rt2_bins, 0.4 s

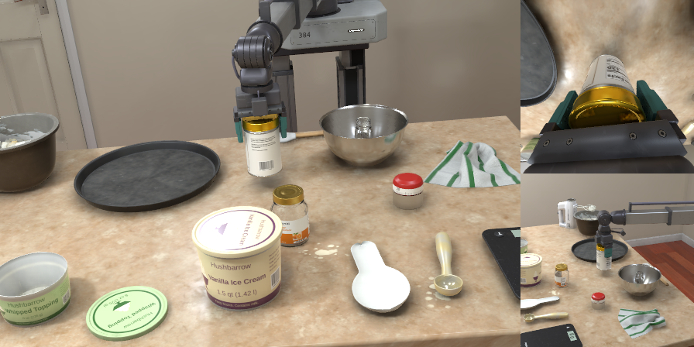R 824 -178 130, -1 0 -100, -7 100 0, 85. Camera 2207 -130 715, -90 -4 -44, 0 100 -9

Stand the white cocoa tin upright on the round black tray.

0 121 106 129 128 128 128 46
